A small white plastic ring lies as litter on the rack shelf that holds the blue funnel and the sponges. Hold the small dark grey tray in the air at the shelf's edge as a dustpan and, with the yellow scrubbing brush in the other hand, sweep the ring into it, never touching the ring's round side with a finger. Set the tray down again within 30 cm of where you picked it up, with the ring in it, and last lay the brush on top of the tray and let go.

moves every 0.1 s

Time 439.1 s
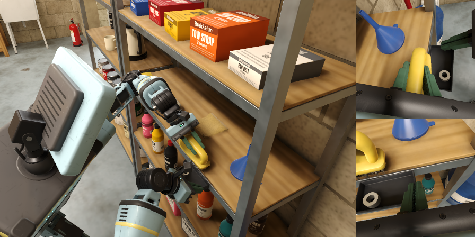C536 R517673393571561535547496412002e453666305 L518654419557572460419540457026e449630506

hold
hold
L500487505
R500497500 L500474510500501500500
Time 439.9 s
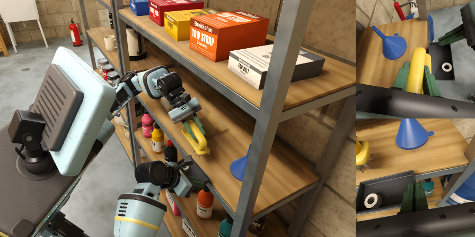C536 R517665393571561535547496412002e454661306 L518642424549571449413538469026e446632508

R520484509 L499498503495518501500
R530495515500499499500 L499498503495518502500
R535500517499498498500e502485524 L499498504496518502500
R533501516e502479522 L498498504496518501500
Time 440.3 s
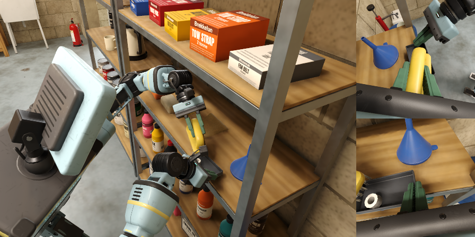C536 R529661398571561535549494413002e456655315 L517641426531568433406534491026e446633508

R524505511502499500500e500488514 L497498504496518501500
R513511506504499501500 L498497504496518501500
R505513502505499502500 L498497504496519501500
R501511499504500502500 L498498504496518501500
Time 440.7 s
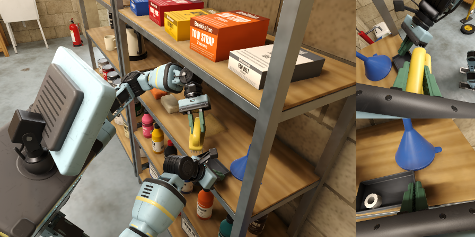C536 R536666402569561539550498413002e456653319 L517640428507563422407533518026e449632507

R500506499503500501500 L498498504497514501500
L498498503498510501500
L499499501499506500500
R500500500500500500500
